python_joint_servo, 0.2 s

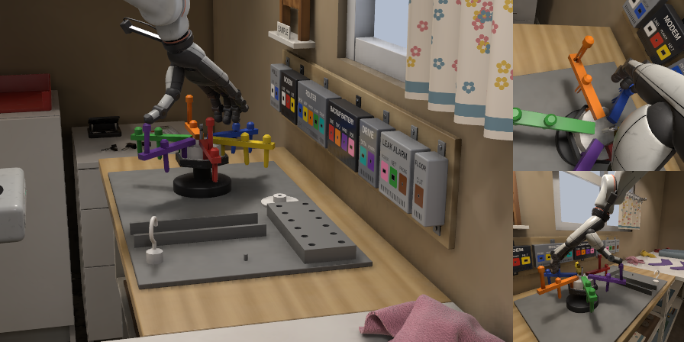R joints 4 1 116 12 54 -73, 537 39 150, -15 -11 -98, 76 62 -18, 136, tips 22 -53 149, 29 184 148, 6 185 148, -18 187 142, -45 180 115. Torso joints 443. Base. Camera 243 -1760 583, 23 93 -28, 97 -24 0
arm.servo_j([0.078, 0.019, 2.032, 0.205, 0.936, -1.270])
arm.gripper.move(0.136)
arm.move_thumb(0.022, -0.053, 0.149)
arm.move_index(0.029, 0.184, 0.148)
arm.move_middle(0.006, 0.185, 0.148)
arm.move_ring(-0.018, 0.187, 0.142)
arm.move_little(-0.045, 0.180, 0.115)
torso.move(0.443)
base.move(0.000, 0.000, 0.000)

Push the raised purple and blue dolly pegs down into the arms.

arm.servo_j([0.100, 0.022, 2.080, 0.296, 0.890, -1.342])
arm.move_middle(0.006, 0.185, 0.149)
arm.move_ring(-0.018, 0.176, 0.150)
